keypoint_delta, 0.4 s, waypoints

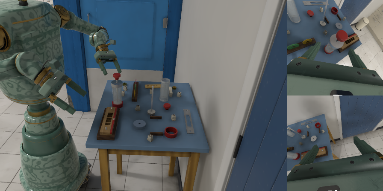R -221 450 712, 77 63 -7, -9 0 -100, 110. L -150 533 1148, 45 64 -62, -68 -20 -70, 88. Base. Camera 717, 2 51 86, 100 -3 0

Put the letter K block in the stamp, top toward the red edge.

R500500500 L501513489487522513514478488 B500500500
